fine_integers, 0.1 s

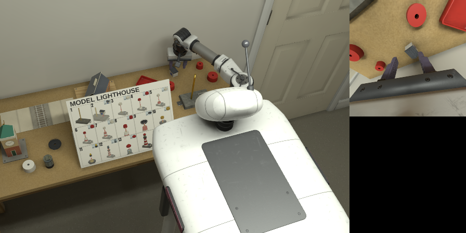R 862 -144 71, 17 -4 -98, 24 97 0, 54. Base. Camera -449 451 1548, 55 -26 -79, -33 -94 7
86232,-14408,7094,3542,29452,-323,5442,0,0,0

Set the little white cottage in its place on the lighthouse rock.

86346,-14359,5479,1147,29451,-114,5442,-8,-1,0
